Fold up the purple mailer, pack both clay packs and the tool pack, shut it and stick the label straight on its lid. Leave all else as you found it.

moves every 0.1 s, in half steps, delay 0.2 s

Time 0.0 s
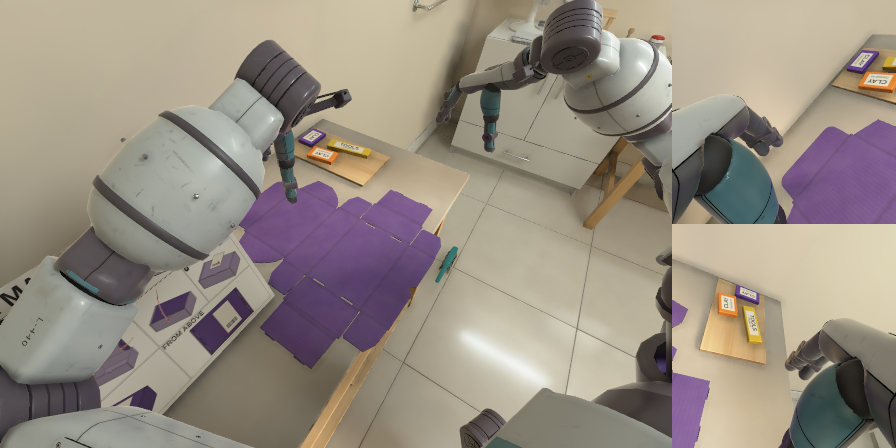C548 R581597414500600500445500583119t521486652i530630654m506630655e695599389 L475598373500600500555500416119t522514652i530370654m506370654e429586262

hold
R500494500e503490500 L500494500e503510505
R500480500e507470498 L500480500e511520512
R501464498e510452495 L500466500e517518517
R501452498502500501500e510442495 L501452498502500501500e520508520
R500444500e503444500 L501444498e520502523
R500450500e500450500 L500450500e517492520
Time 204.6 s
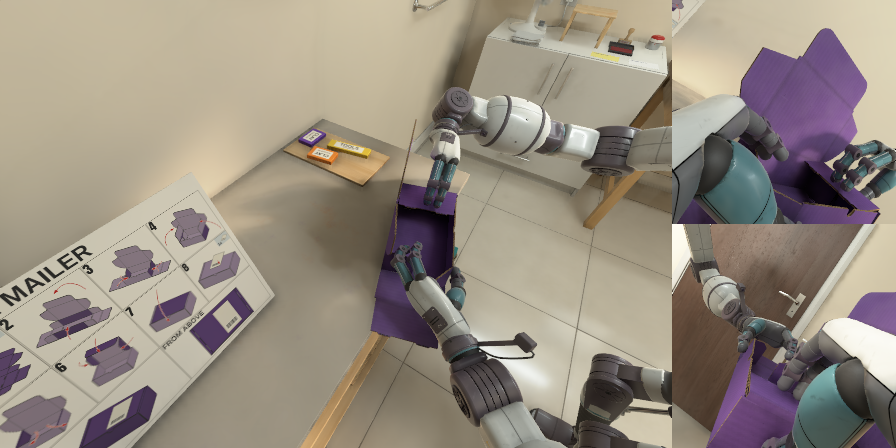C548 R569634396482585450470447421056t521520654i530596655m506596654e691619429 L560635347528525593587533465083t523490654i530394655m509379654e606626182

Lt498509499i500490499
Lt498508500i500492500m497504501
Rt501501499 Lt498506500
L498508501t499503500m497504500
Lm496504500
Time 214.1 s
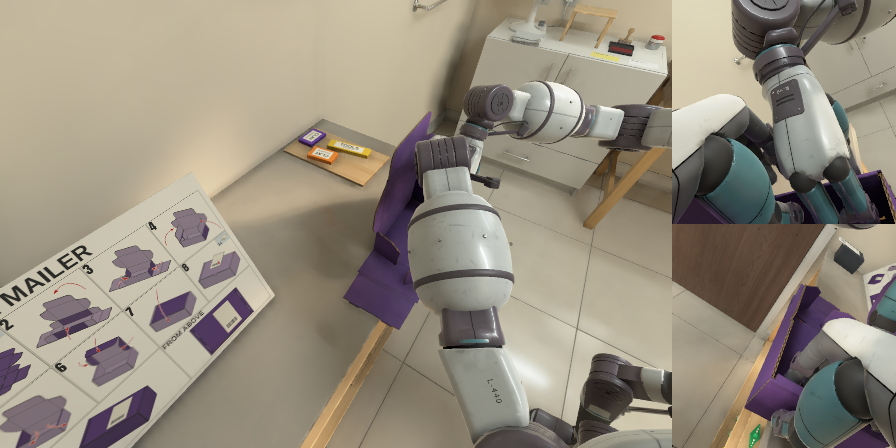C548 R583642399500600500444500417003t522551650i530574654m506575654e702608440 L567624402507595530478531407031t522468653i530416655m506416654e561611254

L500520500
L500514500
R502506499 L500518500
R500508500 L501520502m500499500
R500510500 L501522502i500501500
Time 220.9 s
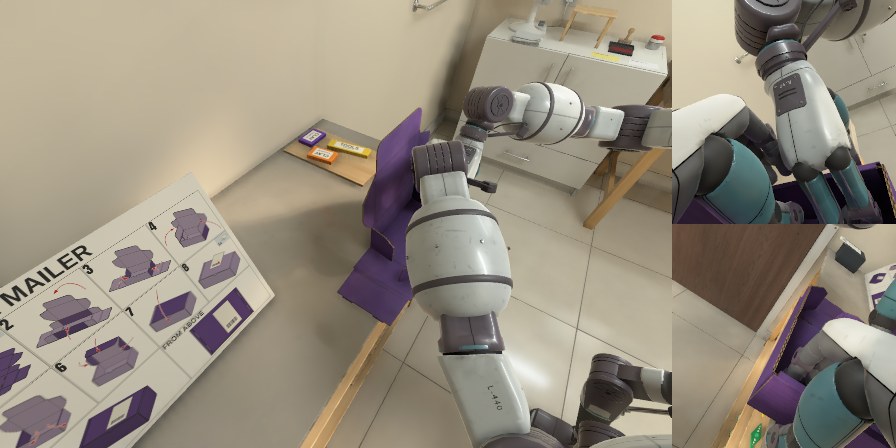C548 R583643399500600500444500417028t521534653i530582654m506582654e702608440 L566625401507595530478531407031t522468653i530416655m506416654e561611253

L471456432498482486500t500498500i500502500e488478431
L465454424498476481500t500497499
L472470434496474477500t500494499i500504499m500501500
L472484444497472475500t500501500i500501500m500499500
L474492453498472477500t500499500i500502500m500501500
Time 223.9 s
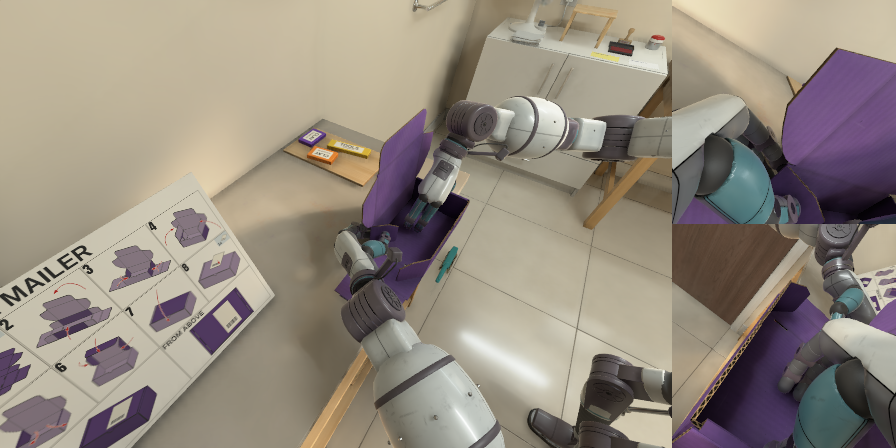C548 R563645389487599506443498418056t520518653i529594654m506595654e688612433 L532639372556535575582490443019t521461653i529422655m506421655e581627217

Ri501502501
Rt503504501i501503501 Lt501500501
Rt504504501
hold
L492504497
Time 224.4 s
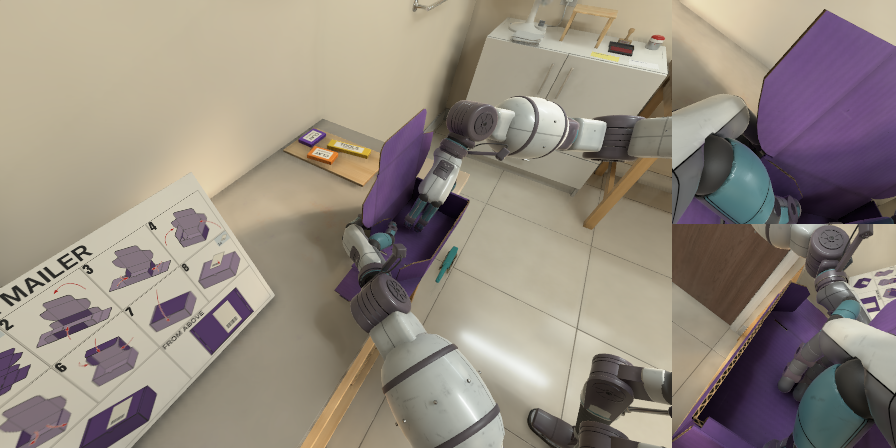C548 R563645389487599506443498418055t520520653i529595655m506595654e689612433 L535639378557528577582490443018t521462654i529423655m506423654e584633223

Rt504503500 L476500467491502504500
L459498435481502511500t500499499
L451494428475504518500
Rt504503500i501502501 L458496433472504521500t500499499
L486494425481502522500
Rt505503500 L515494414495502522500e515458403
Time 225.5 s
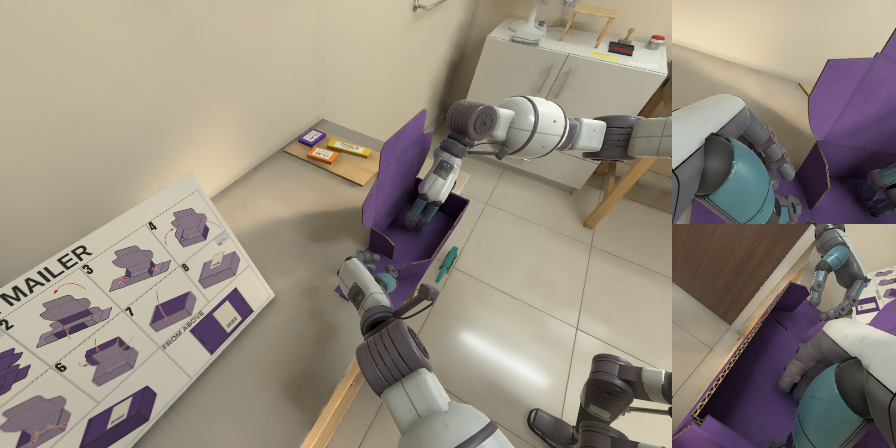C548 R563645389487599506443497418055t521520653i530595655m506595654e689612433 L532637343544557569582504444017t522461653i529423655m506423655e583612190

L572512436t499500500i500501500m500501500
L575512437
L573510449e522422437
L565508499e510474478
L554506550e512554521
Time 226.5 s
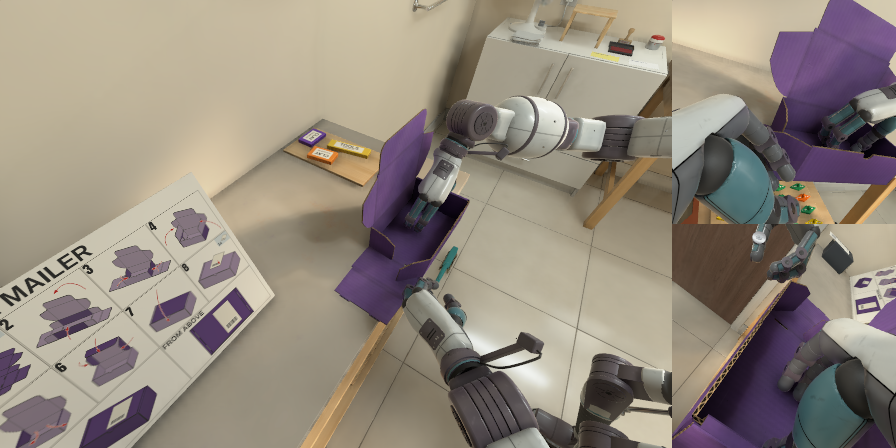C548 R563645389487599507443498418055t521520653i530596654m506595654e688612433 L558638331543557570582509443016t521461653i529424655m506424655e595603171

Rt506504500 L512502560506500495500e502556547
L527504558508500494500
L536504560510500493500i501497501
L540506559510500493500
L542506553512500492500
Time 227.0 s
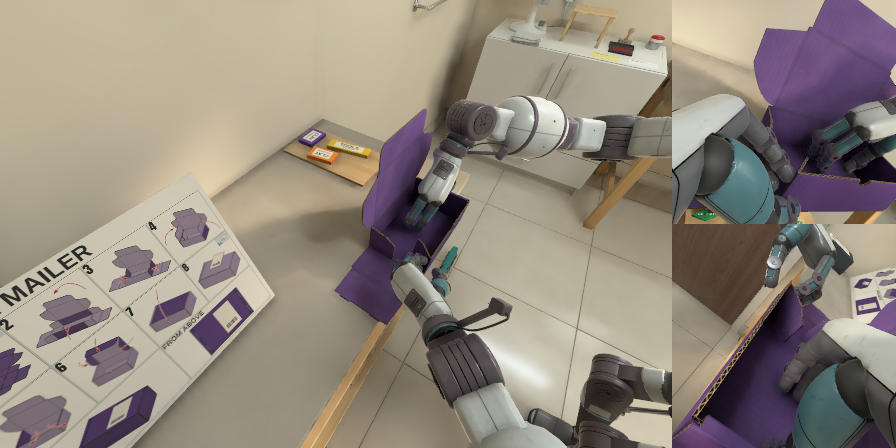C548 R563645389487599506443498418055t521520653i530595655m506595654e688612433 L557638346546552573582508443016t521461653i529424655m506424655e593617185

L527506534
L511506515
Li500503499
Rt506505499
Ri501503500 Li500504499
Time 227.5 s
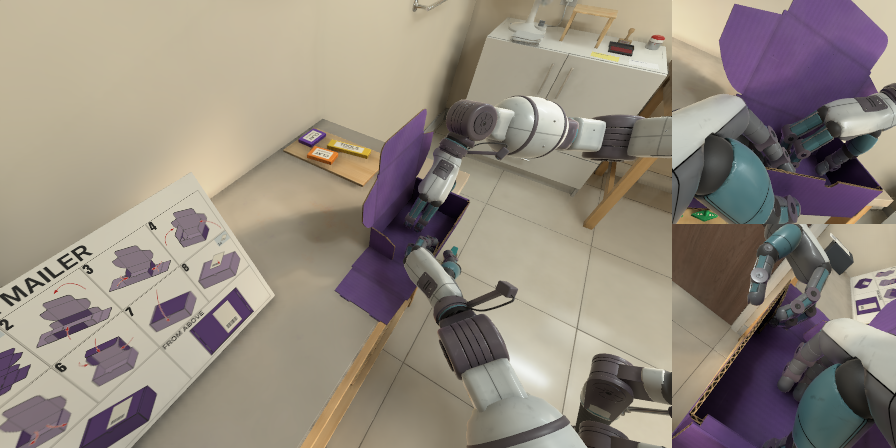C548 R563645389487599506443498418055t521520653i530595655m506595654e688612433 L565638357548544576582509443018t521461653i530421655m506423655e597628193

L499504498t500502500i500502499m500500499
L479502474493500503500t500503500i500500499m500497499
Rt505505500i500504501 L452498443483500512500
L440496426484502514500
L446496426492504512500
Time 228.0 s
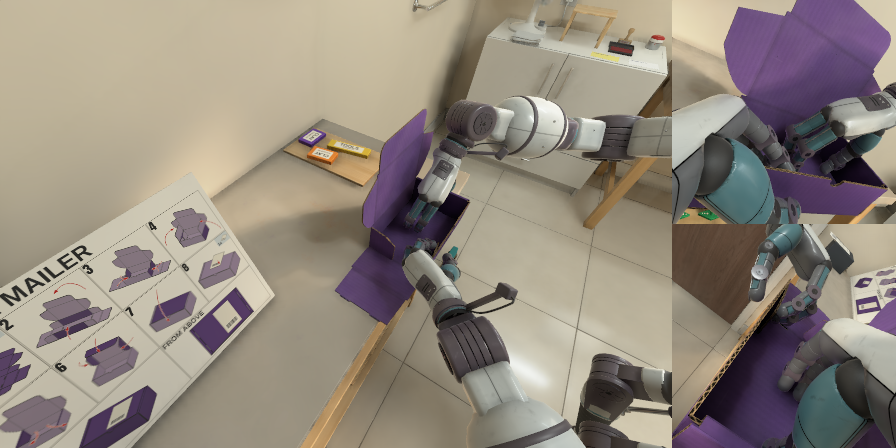C548 R563645389487599507443498418054t522521653i530595654m506595654e688612433 L562638354547548574582509443021t521463653i530421654m506421654e596626191

Rt505503500 L464498440502512514500i499500500
Rt505503501i500503502 L477496455507518516500i500499500
L481494463510520517500t501504500i500495500m500497500e520506486
L483492462514522520500m500496500e541544499
Rt504502500 L483492459516526521500t500504500e547558507
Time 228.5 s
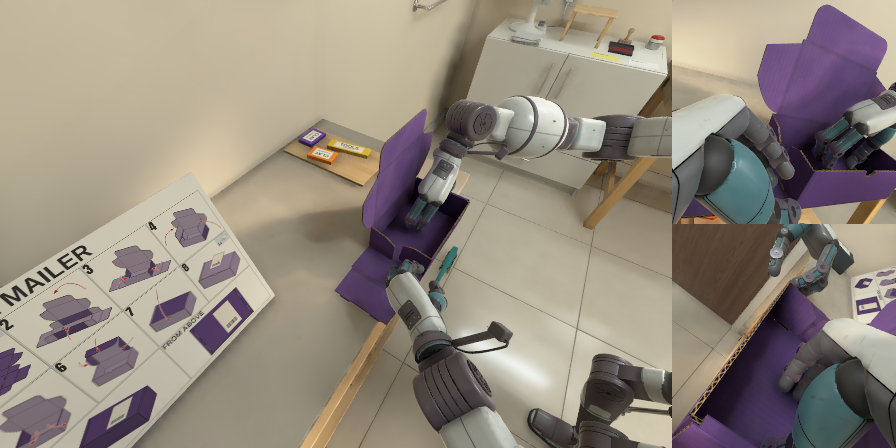C548 R563645389487599506443498418053t522522653i530595655m506595654e688612433 L552636336545556569574520436023t521464653i530420654m506420654e590607178

Ri501504500 L483492457516526521500
Rt504501500 L484496459517524523500
L485506463516520526500
Rt504501500 L488512473514514520500
Rt504500500 L492510488507506510500
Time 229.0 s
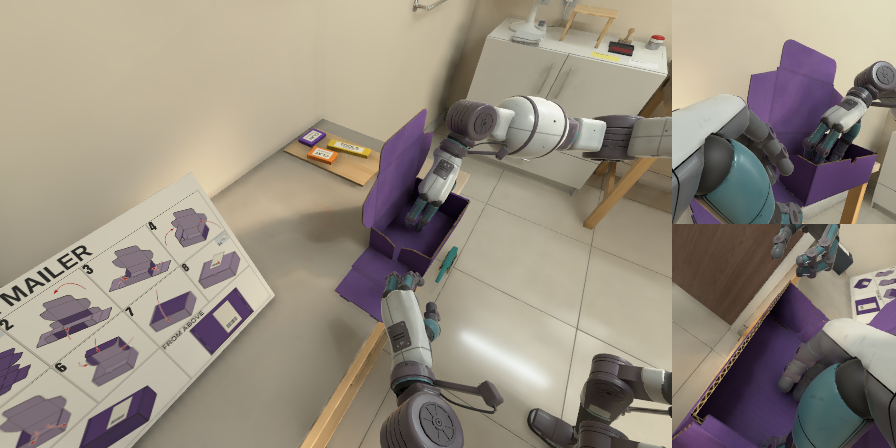C548 R563645389487599506443498418053t522522653i530595655m506595654e688612433 L549634325548556568552544427032t521468653i530416654m506416654e602620179

hold
hold
L497504503
Rt503500501
L495504504
Rt503499501 L494506505
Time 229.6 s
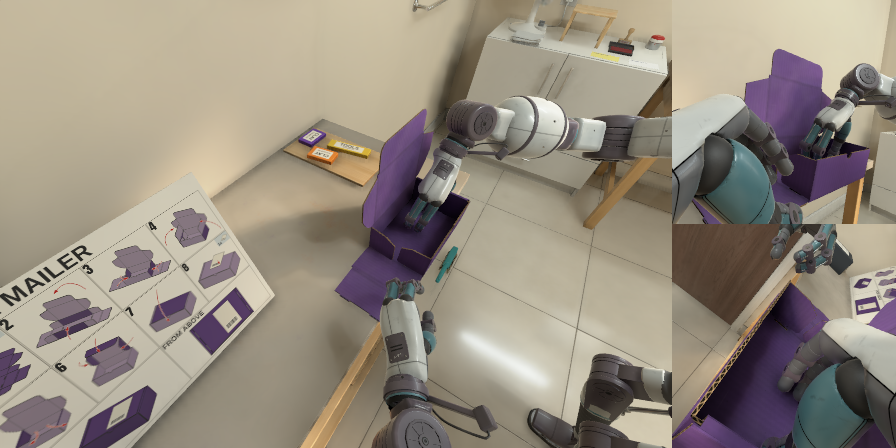C548 R563645389487599506443498418053t522521653i530595655m506595654e688612433 L548635322546556568545551427032t521468653i530416654m506416654e606626182

hold
L495506504
hold
Rt503498500
Ri500505500 L496504500t500502500i500498500m500498500
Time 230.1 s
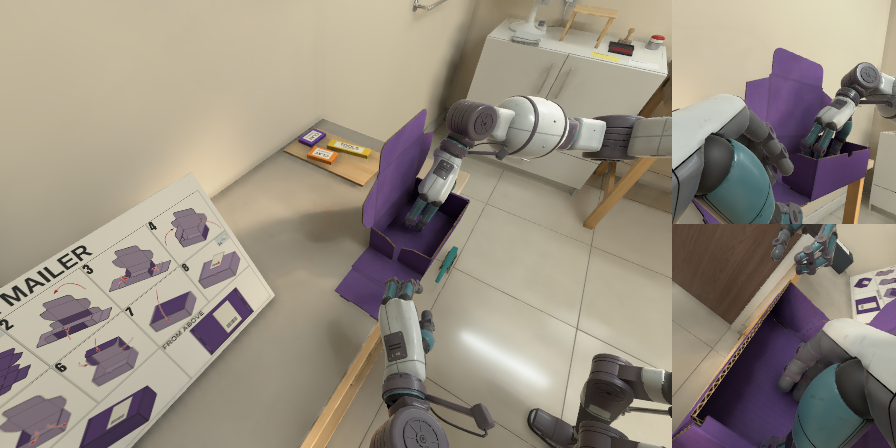C548 R563645389487599507443498418053t522522653i530595655m506595654e688612433 L547635323547556568545551427032t521468653i530416654m506416654e605626182

L493512490505504511500t500504500i500496500m500496500
Rt503497500 L488520479513506525500
Rt503497501 L486526474518508529500e535540524
L485526472518508529500e529536524
Ri501505501 L485526472519508531500e526534528
L486526474519510531500t500502500i500498500m500498500e522534529
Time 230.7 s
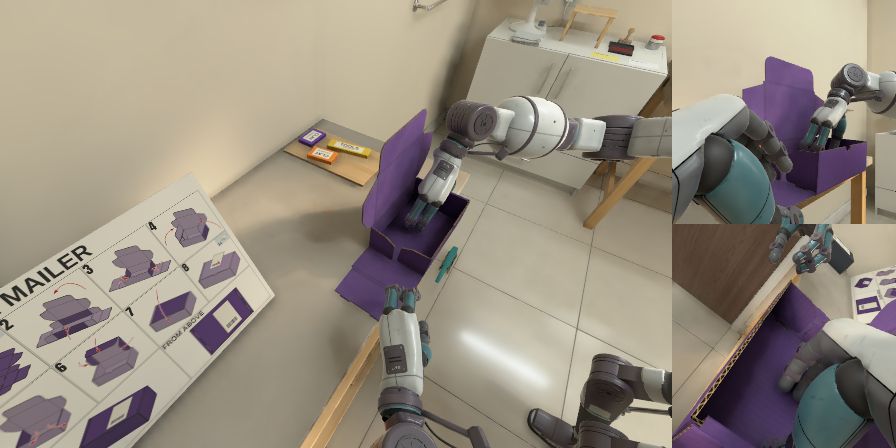C548 R563645389487599507443498418054t522521653i530595654m506595654e688612433 L546638318541557572534563430039t521472653i530412654m506412654e611632185

L486524474516510530500t500504500i500496500m500496500
Rt502496501 L486526474516508530500
Ri501505501 L486526474516508530500
Ri501505502 L484528474518510529500
L480536481516506526500
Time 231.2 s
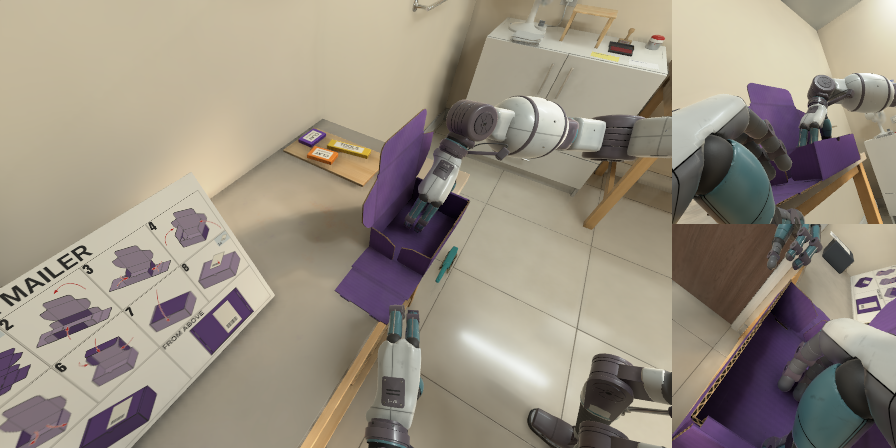C548 R563645389487599507443498418053t522522653i530596654m506595654e688612433 L542643311531555578511579440045t521474653i530409654m506409654e617641193

L474548487516500521500t500502500i500499500m500499500
Rt502495501 L466570502518492510500e505528550
L461584516517486499500e506532561
Rt502495500i501506500 L471562518510488498500e506522546
L487526510
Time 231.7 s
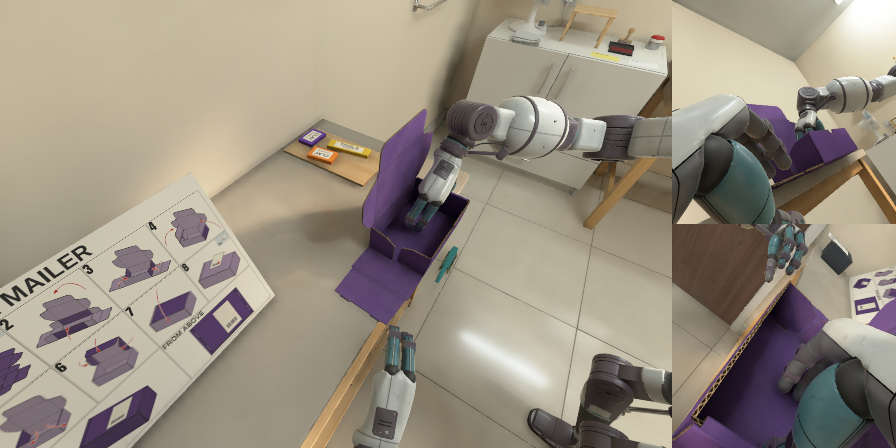C548 R563645389487599506443497418053t522521654i530595655m506595654e689612433 L536655306520545587490589456049t521477653i530408654m506407654e619647204

Rt502495500
Ri501507500
hold
hold
Rt501494501
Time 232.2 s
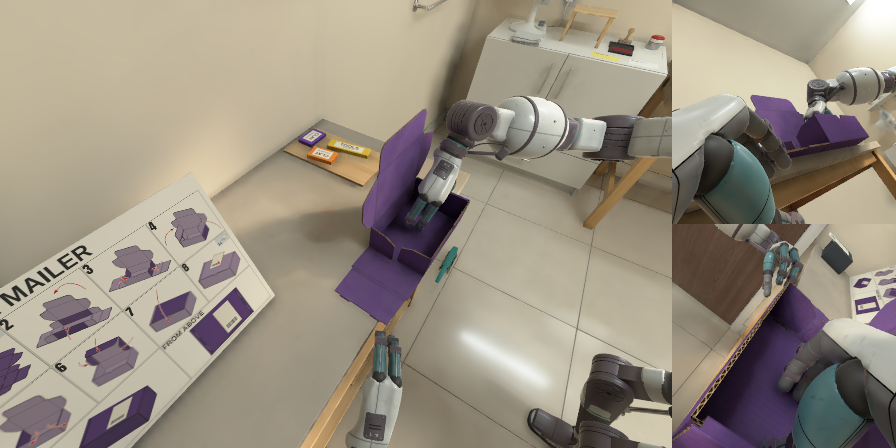C548 R563645389487599506443498418054t522521653i530595655m506595654e688612433 L533662308515541590493591460050t521477653i530407654m506407654e619650210

Ri500506501 L496502500
hold
hold
hold
Rt501493501i501507502 L511506534502502499500
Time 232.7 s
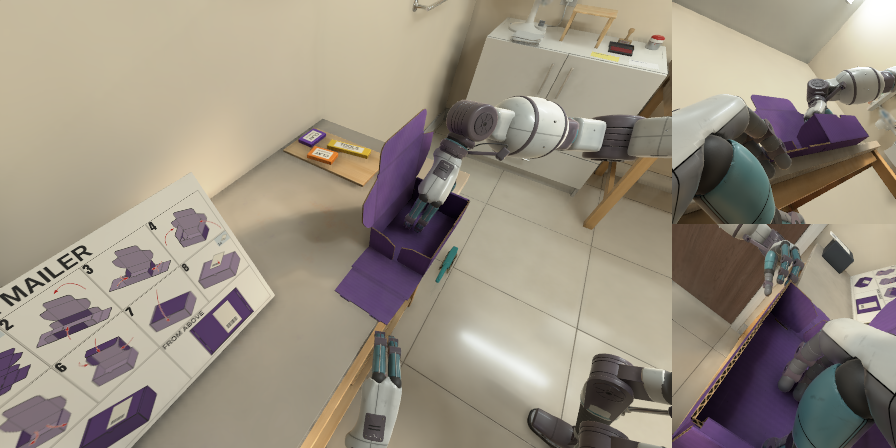C548 R563645389487599507443498418054t521521653i530595654m506595654e688612433 L532662308515541590493591460050t521477653i530407654m506407654e619650209

L522504563504504498500
L511478557497506499500
Rt502497500 L494450536490506502500e471484489
Rt502500500i501512501 L490436531486510504500m501493502e455472479
Rt502500500i501509501 L491432533484514503500m500489504
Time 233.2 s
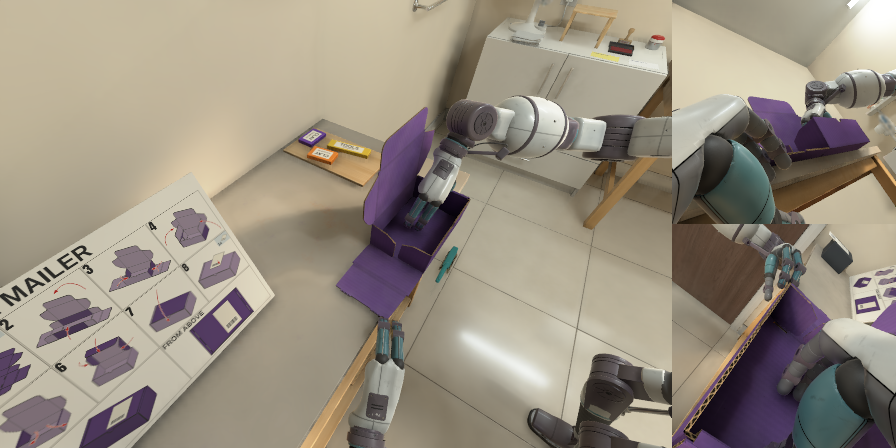C548 R563645389487599506443498418059t521514654i529591655m506595654e689612433 L534658316518540590492592461046t521477653i530407654m506413652e619652213

Rt501506500i501503500m500499500 L492432536482520504500m499488504
Rt501510499i501499499m500498499 L497436537483524506500m499493502
Rt501511499i501497499m500497499 L499436536487526506500
Rm500498500 L502440539490526502500m500498500
L508446547492524502500e438468528
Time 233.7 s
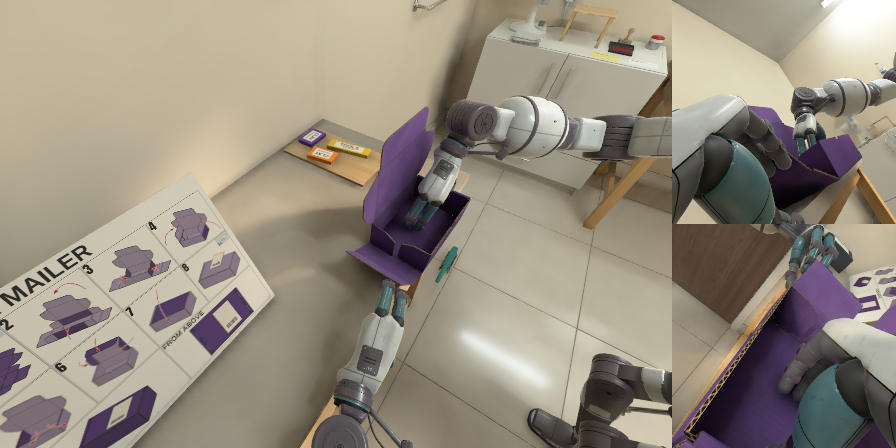C548 R563645390487599507443498418059t520514653i529593654m506594654e689612433 L534640324530552580481585451051t521477653i530407654m506404656e605643211

L513456553493524503500m500501500
L520464557495520502500m500501500
Rt502509500i501498501 L523472560495516502500m500502500
Rt502507500i501499501m500501500 L528482562495512502500
L531488563495508502500m500501499
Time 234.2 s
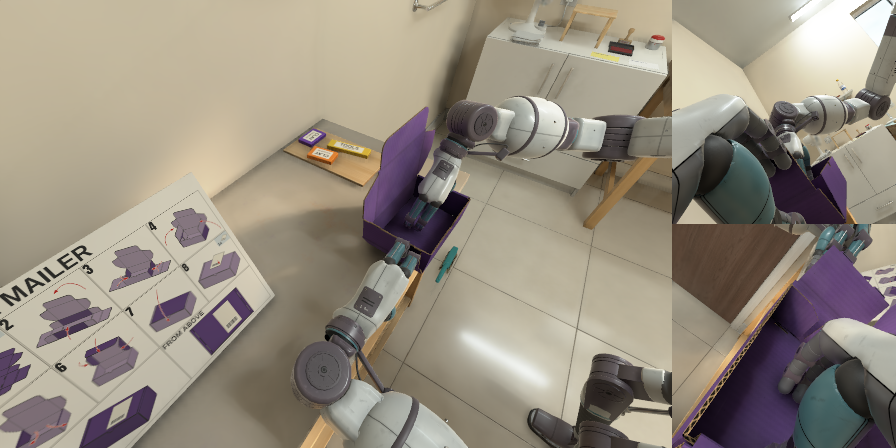C548 R563645389487599507443498418056t520516653i529592653m506593654e688612433 L540627336544558568468581451051t521478653i530407654m506405655e589636220

Rt502505500i501500501 L535498563492504506500m500501499
Rt502504500i501501501m500501500 L533504558489500509500e488494512
L521508537490498507500i500499501e492494502
Rt502503500
Ri501502500
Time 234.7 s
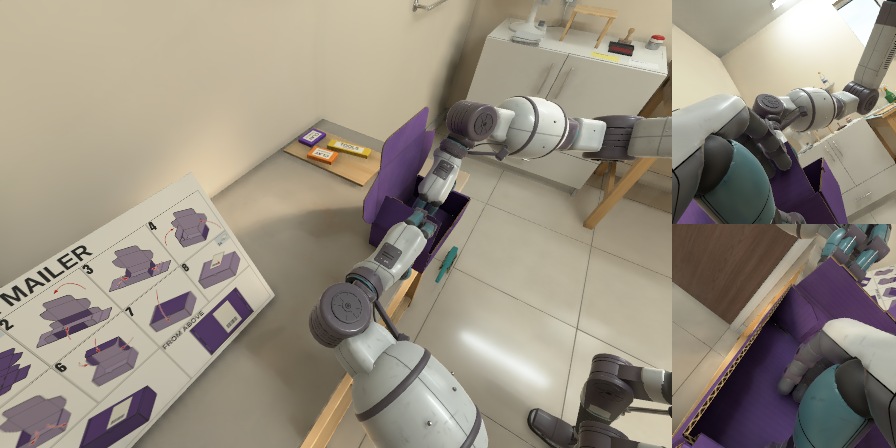C548 R563645389487599506443498418056t520516653i529592654m506594654e689612433 L549626351544566561461575446049t521478653i530409654m506406654e585635228

Li500497500
Rt502504500 L498504505498500501500t501501500i500496500m500499500
R501534502496498502500t502505500i501501501 L501506517488502508500i499495500
R503536503491498504500t502506500i501500501 L506510528478502514500
R503538503488500508500m500499500 L509512533473502519500i499496500
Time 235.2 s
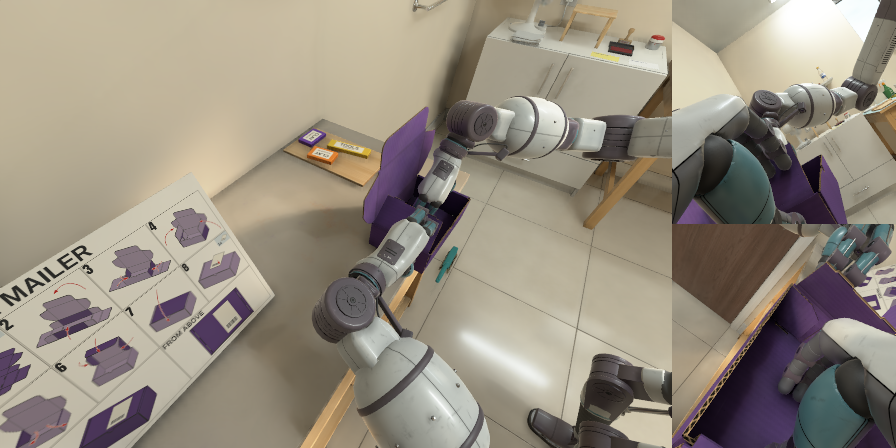C548 R563645389487599507443498418056t520516653i529592653m506594654e688612433 L549626352543568559460573445051t521478653i530408654m506406654e584635228

R502538504488500508500 L508514532472502521500
R499540503489498505500t504503501i500503500m500502500 L505514524474500521500i501500500
R496540502t505503501 L503516516473500519500t500499500i501501500m500500501
Rt505504502 L503518512472500520500t500498500
Rt506504502 L501520513472500520500t500495500i500503500m500501500
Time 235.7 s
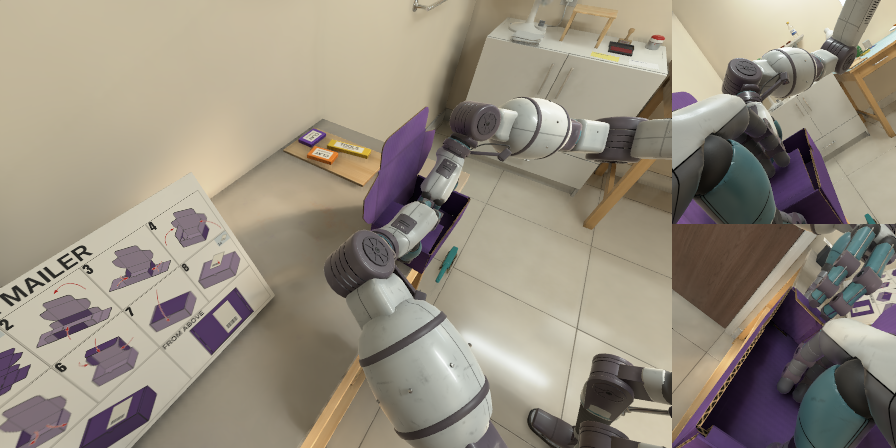C548 R564645390484599504443494418056t518518652i530593654m506595654e691613433 L552629357529587540448550431053t522478653i530404654m506406654e576627231

Rt506505502 L501526513473500519500t500489499i500506500m500503500
Rt507504502 L501530513475500518500t501486498i500509499m500503500
L499520507483500512500t500493499i500503499m500502500
Rt508505501 Lt500498500m500502500
Rt508506500 Lt500500501i500498501
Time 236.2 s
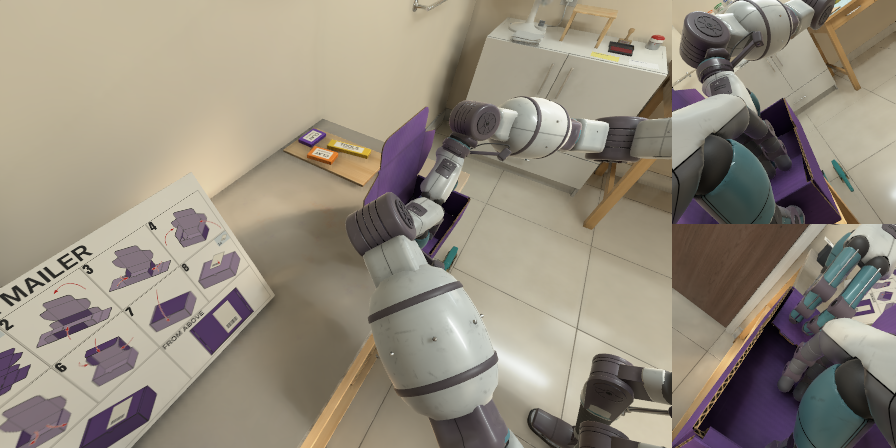C548 R563645390484599505443495418057t519518654i530595654m506596654e691613433 L552634358513598518442522422040t522471652i530411654m506409654e569620234

Rt508507500 L496506506t500502501i500498501
Rt509507500 L496508506497500499500t500499500
L496518506488500508500t500497499i500501500
L496530506478500514500
Rt509507500 L493536503476500515500
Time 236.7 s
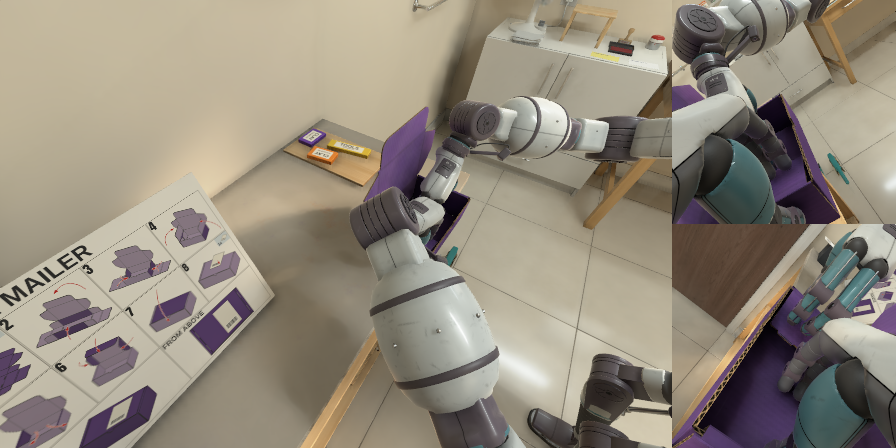C548 R563645390484599505443495418056t519519653i530595654m506596654e691613433 L552634359511598515441519421042t522472653i530409654m506410654e568619235

Rt510507500 L491536500482500513500
Rt510507500 L489526494490500507500
L488514492
L488504492t500498500i500502500m500503500
L490498493
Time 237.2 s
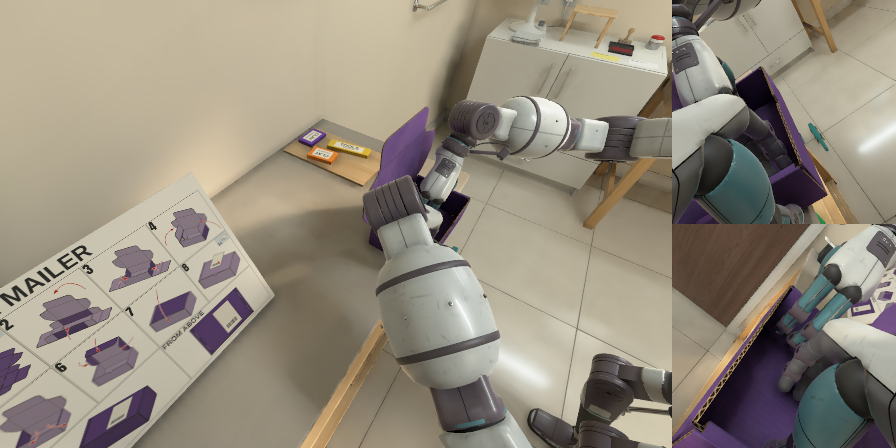C548 R563645390484599505443495418055t520520653i530595654m506596654e691613434 L551641357500600500440500420039t522470652i530410654m506410654e566616238

L492498497t500498500
Rt510508500 Lt500498500i500503499m500504499
Rt510508501
hold
Rt511508501 Lt500499500i500502500
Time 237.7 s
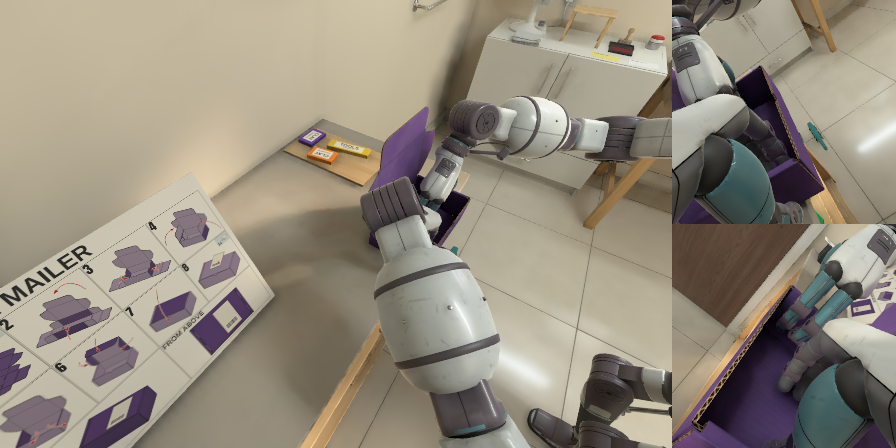C548 R563645390484599505443495418055t521520653i530595654m506596654e691613433 L550640356500600500440500420036t522467652i530411654m506411654e565615236

Li500502500
Lm500503500
Lt500499500i500503500m500504500
hold
Lt500499500
Rt511509499 Lt500498500i500503500m500504499
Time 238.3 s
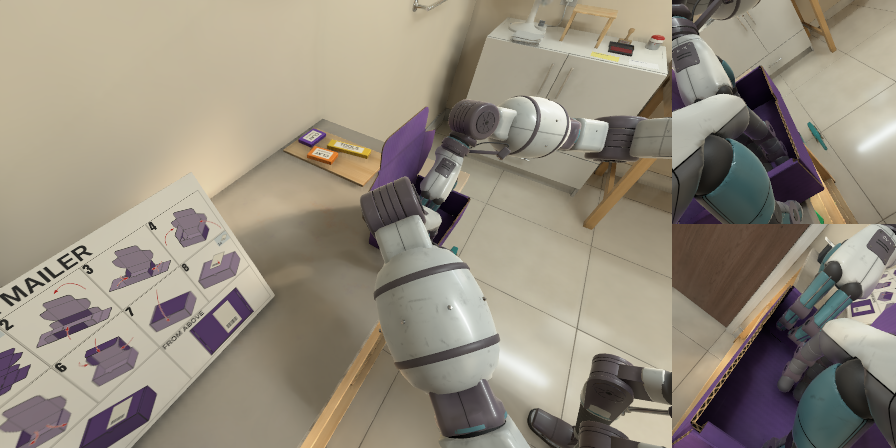C548 R563645390484599505443495418055t521520654i530595654m506596654e690613434 L550640356500600500440500420033t522466652i530412654m506412655e565615236

Lt500497500i500504499
Lt500496500i500504499m500505499
Lt500496499i500505499m500505499
Lt500496499i500505499m500505499
Lt500495499i500506499m500505499
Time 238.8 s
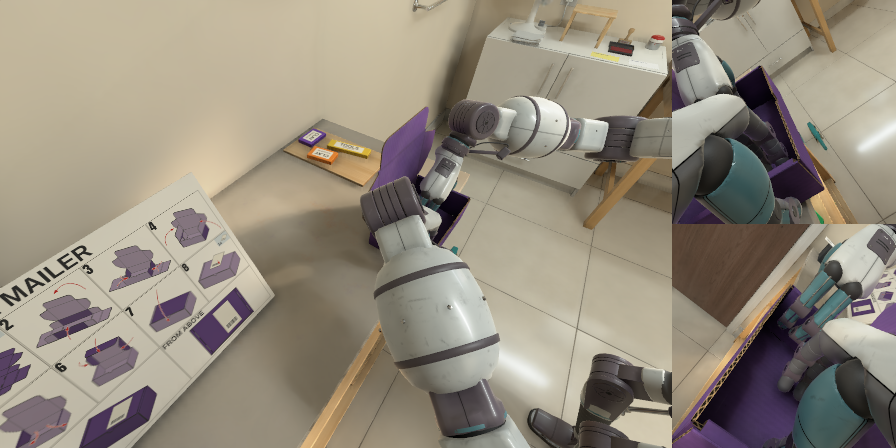C548 R563645390484599505443495418055t521520653i530595654m506596654e691613434 L550640356500600500440500420028t522463652i530414654m506414655e565615236

Lt500495499m500505499
Lt500495499i500506499m500506498
Lt500495499i500507499
Lt500494498m500506498
Lt500492498i500508498m500506498
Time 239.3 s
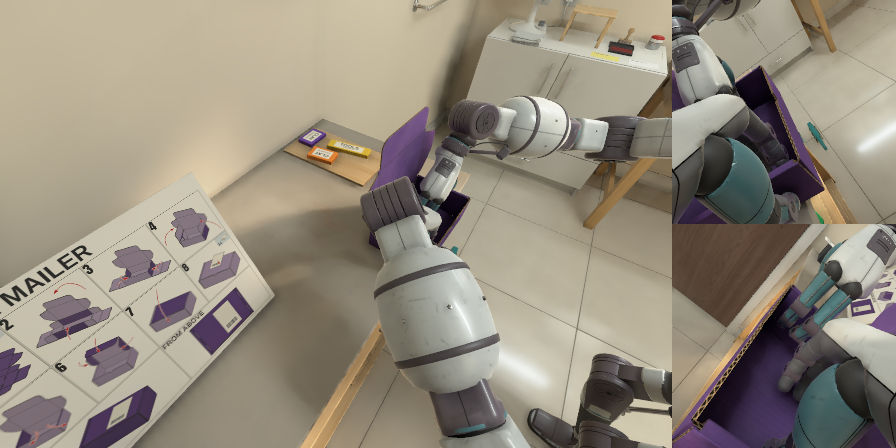C548 R563645390484599505443495418055t521520653i530595654m506596654e691613434 L550640356500600500440500420020t522458651i530418654m506417654e565615236

Lt501491498i499509498m500507499
Rt511509500 Lt501491497m501507498
Lt501489497i500510498m501508498
Lt501488496i500511497
Lt501487496i500512497m500509497
Lt501486495
Rt511509500 Lt501485495i500513496
Rt512509501 Lt501484495
hold
Lt502482494i499514496m500509497
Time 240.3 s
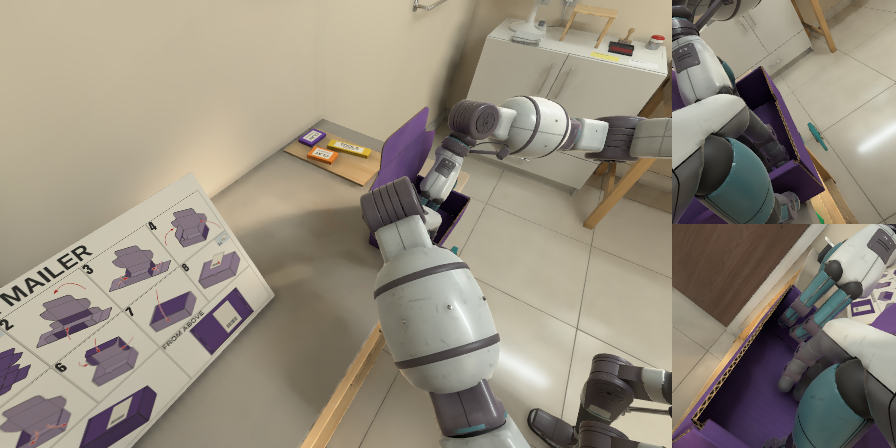C548 R563645390484599505443495418055t521520653i530595654m506596654e691613434 L550640356500600500440500420017t522457651i530420654m506419655e565615236

hold
Lt502481493i499515495m501510496
hold
L494500501t502479492i500516495m501511496
Rt511508499 L493498499
L493494499t502477491i500517494m500511496
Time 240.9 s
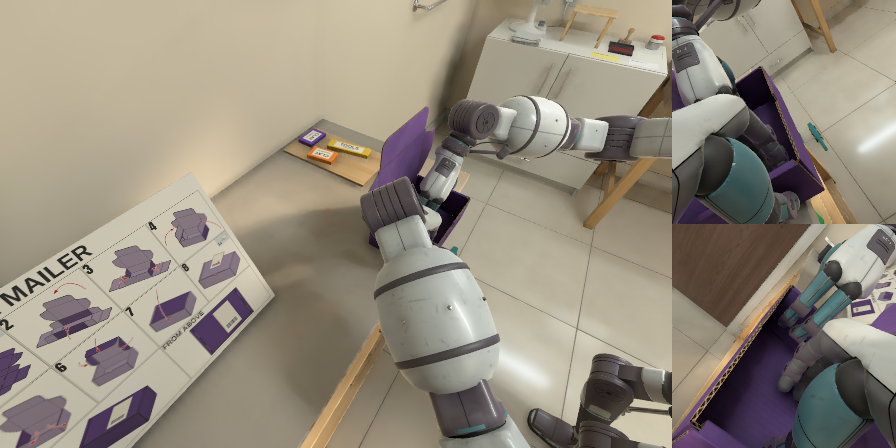C548 R563645390484599505443495418055t521520654i530595654m506596654e690613434 L550640356500600500440500420016t522456651i529420654m506419654e565615236

L494492501t502477491i499517494m500511496
L495492502500502500500
Lt502480492i500512496m500507498
L495498504500500500500t502479492i500513496
Rt511510500 Lm501507498
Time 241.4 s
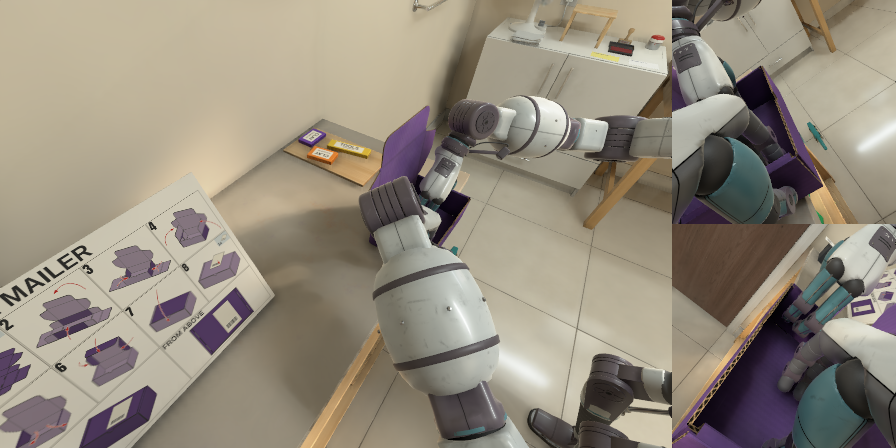C548 R563645390484599505443495418055t522520653i530595654m506596654e690613434 L549639355500600500440500420004t522451650i529427652m506426652e565615236

Lt502477490i500514495m501508497
Li500515495m501509497
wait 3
R500510496
R500476496t505507500i500499500m500499500
R493434499t498504500i500496500m500496500
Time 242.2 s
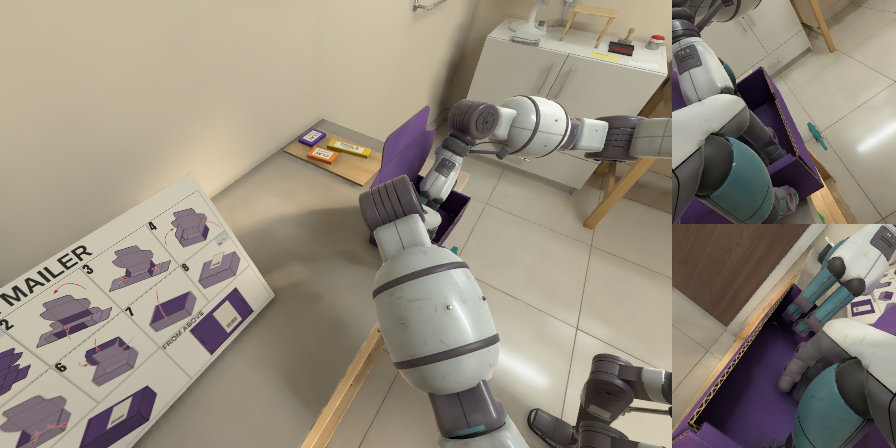C548 R563645390485599505443495418055t522520653i530595654m506596654e690613434 L549639355500600500440500420004t523451651i530428653m507427654e565615236

R483404510493502503500t492501500
R454414519487508495500i500496500m500496500e447460504 L498500501t502476490m500509496
R424440526480516489500t498502500i500496500m500496500 L490504507500498500500
R413464511479522492500i500496500m500496500 L481506511500496500500
R420478488480524500500t500503500i500496500m500496500 L479506512500496500500
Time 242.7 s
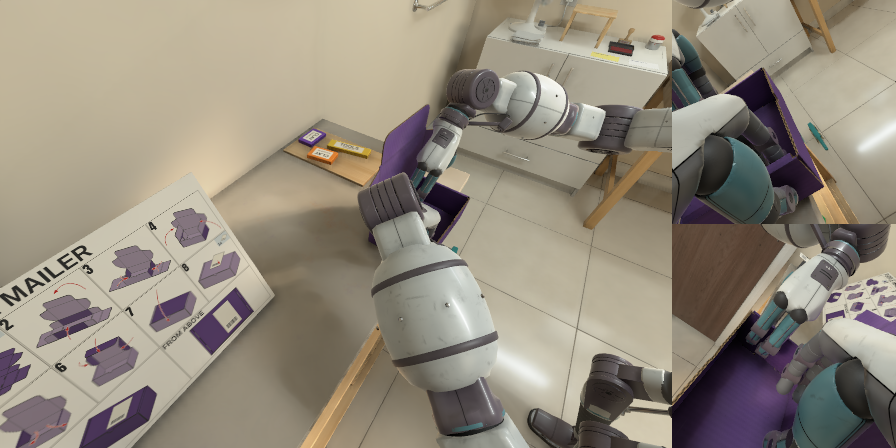C548 R556626392486599496440488421043t522528653i530590654m506591654e684607435 L549638356500600500440500420003t523451651i530428653m506427654e565614237

R432486461483526510500t500500499i500501500m500501500 L480500514500496500500
R440496442485528516500t500506499i500498500m500499500 L482500513500496500500
R442514425490522516500t501515497i500492499m500496499 L482502513500496500500
R443526423494514511500t502524494i500485497m500492498 L482502513499496503500
R463520449t502524493i500484496m500492498 L483502512501496502500
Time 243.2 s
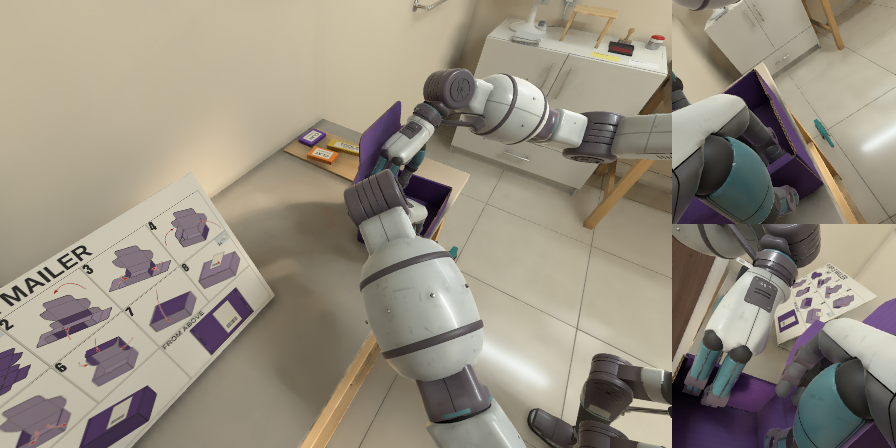C548 R536622384480596482425473440034t522532653i530586654m506587654e671608428 L543639360501600500443501418003t523451651i530427653m506428654e564614241

R489510481t501512497i500491498m500494499 L486502508
Rt498480505i500510503m500503502 L494500505500498500500
Rt498477506
hold
hold
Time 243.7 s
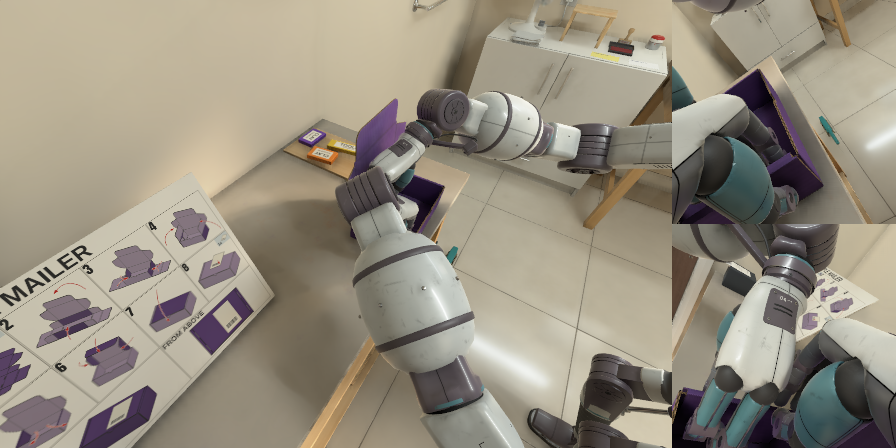C548 R530625375476595482423470443015t522544651i530578653m506581653e667613422 L539639362501600500445500416003t523451651i530427653m506428654e563613243

hold
hold
R500500500 L502500499
L504498498
Lm500509496
hold
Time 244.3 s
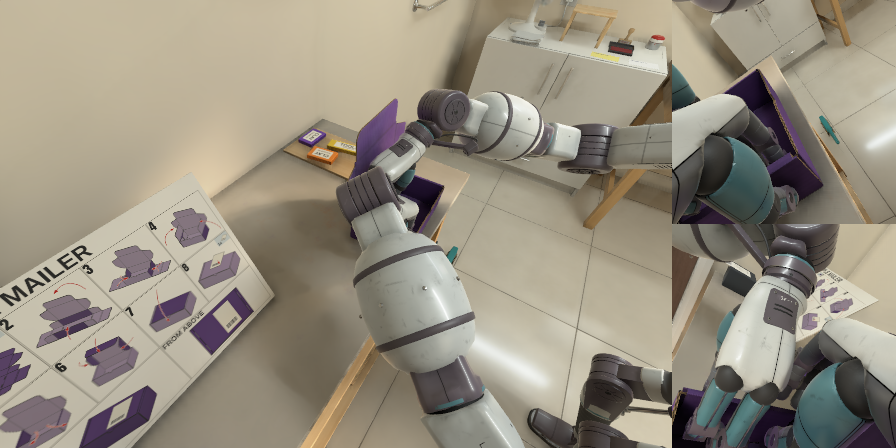C548 R530625375476595482423469443031t522532653i530583654m506583654e667613422 L540639362500600500445500416003t523451651i530427653m506428654e563613243

hold
R495506498498496496500 L500506500t501479492i500513496
R489512496496494495500 L500510500t500483493i500511496m500508496e498498496
R490518498496496495500 Lt500485495i499509497m500507497
R496522500499498498500e497500499 Lt500486495i499508497m501506497
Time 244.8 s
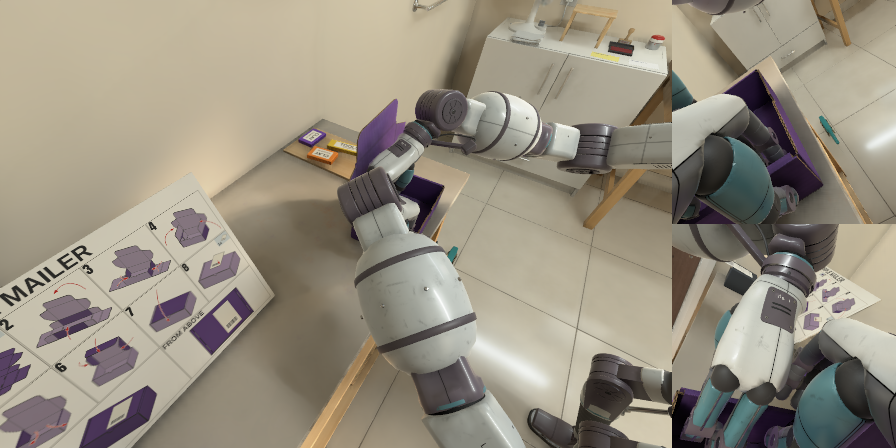C548 R529625375477595481424470443031t522532653i530583654m506583654e666613421 L540639362500600500445500416003t523451651i530427654m506428654e563614243

R500522500 Lt500487495i500507497
R501522502 Li500506498m501505497
R500526500 L502504499t500488495
R500534500 L502506499t500489496i500506498
R500542500m499500502 L500506500
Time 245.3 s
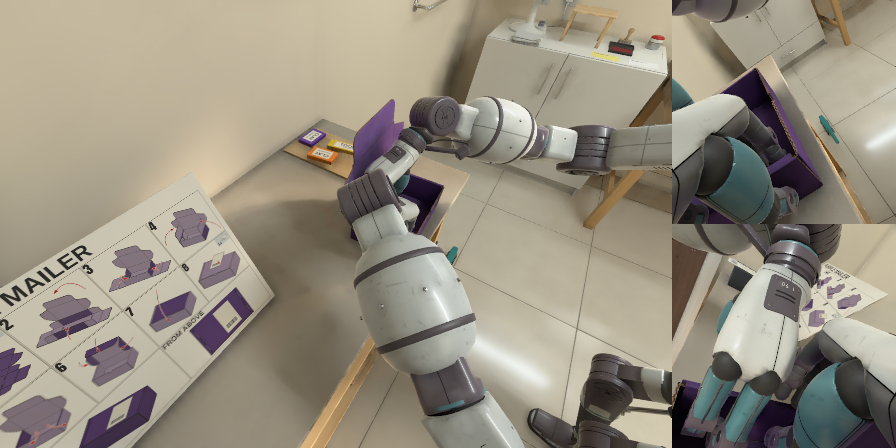C548 R528630375478595479425469441031t522532653i530583654m506584653e665613420 L540640362500600500445500416004t523451651i530426654m506427654e563613243

R500546500 L500508500
R500546500m499501504 Lt500490497
hold
Rm500500505 Li500506498
Lt501490497
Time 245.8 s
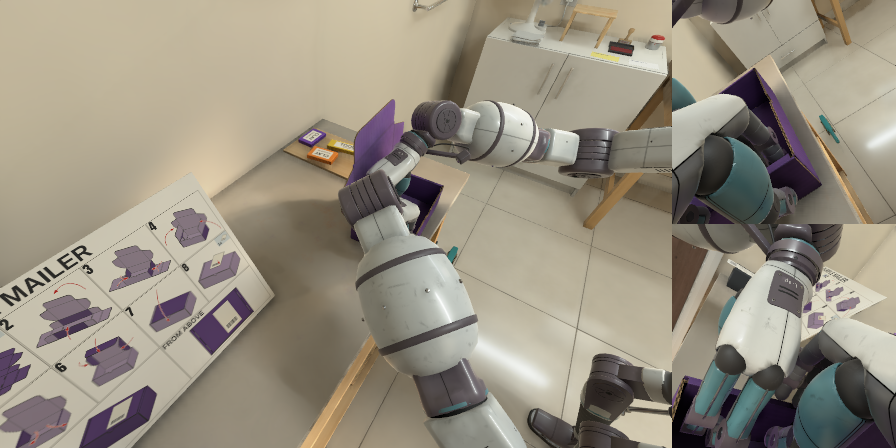C548 R528631374474594479426467441031t522532653i530583654m505584652e666615420 L540640362500600500446500416004t521451651i530426654m506427653e563613243

Rm500500506
Rm500501506
Rm500501506
hold
Lt502493498i500504499m500504498
Lt501497499i500501499m500501499
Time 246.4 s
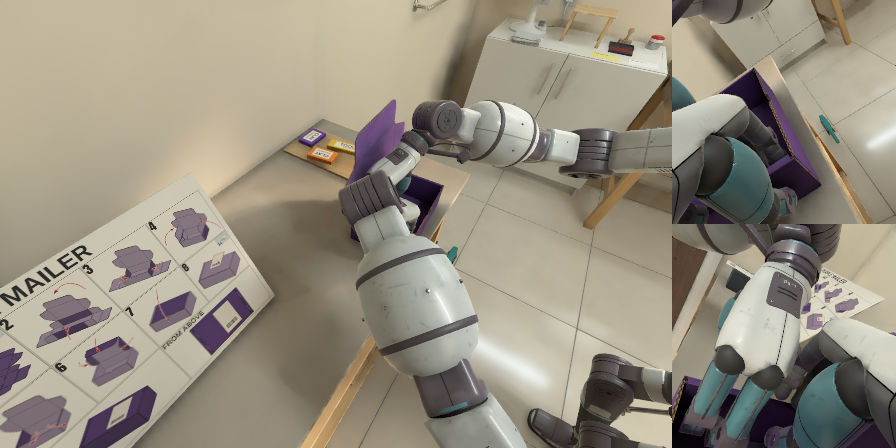C548 R528630374474594479426466442031t522532653i530583654m506584654e667615420 L540640361500600500446500416005t521452651i530426654m506427653e563613242

Lt500500499i500499500m500499500
L497506503t500501500
Li500499500m500499500
Rm499499504 Lt501500500i500498500m500498500
Lt501502500i500496500m500496500
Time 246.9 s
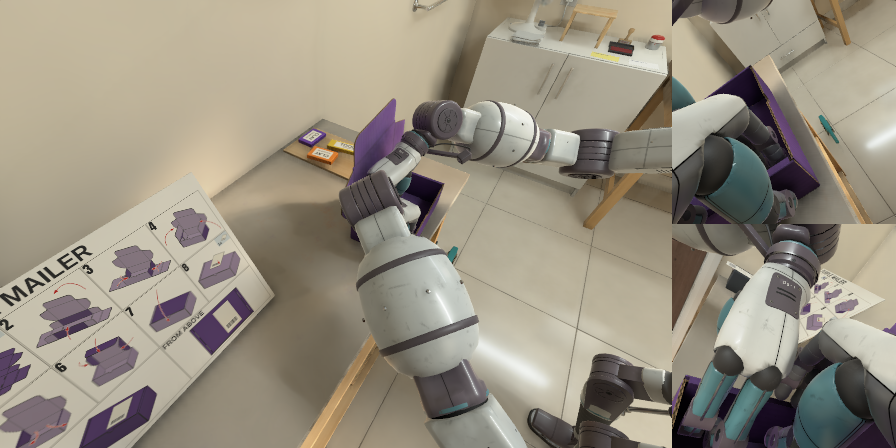C548 R528630374474594478426466442032t522532653i530583654m506585655e667616420 L540640361500600500445500416008t520454652i530425654m506426653e563614242

Lt501508501i500494501m500494501
Rm499497502 Lt501511501m500495501
hold
L495506502t500504500m500498500
Rm500496501 Lt500501500
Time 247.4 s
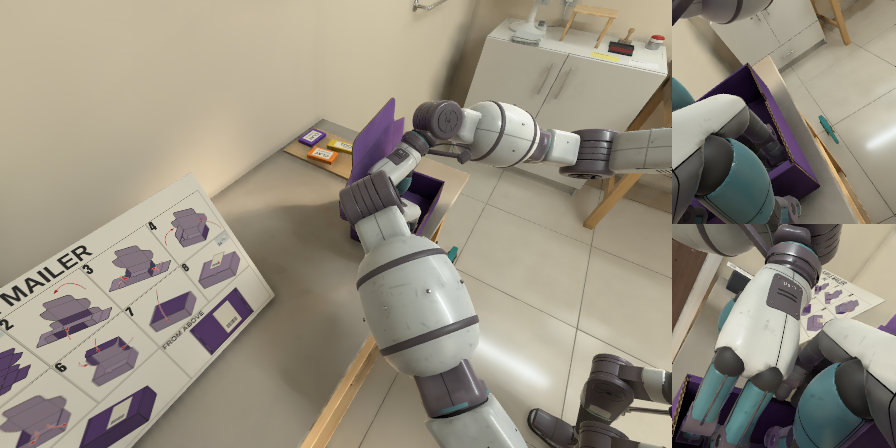C548 R528630374474594478426466442032t521532653i530583654m506586656e667616420 L541640361500600500445500416023t521463653i530419654m506420654e563614242

Rm500495501 Lm500499500
L495504502
hold
L495502502
R497544503m500494501
R497526503
